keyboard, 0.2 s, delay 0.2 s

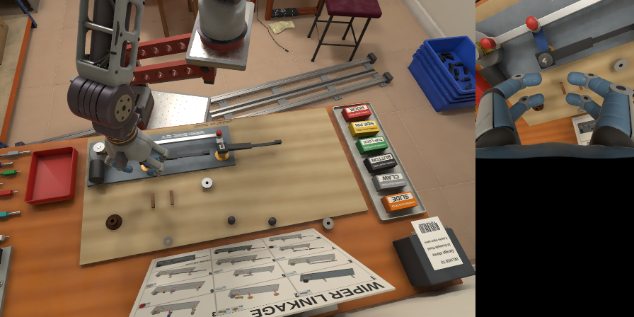R -205 612 284, 0 100 0, 99 0 -13, 35, tips 19 -25 130, 18 26 131, -18 25 131, -18 -25 131. Base. Camera 1508, 5 89 45, 100 -5 0

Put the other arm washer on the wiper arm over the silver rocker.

> d10 f6 s25 e24 x1
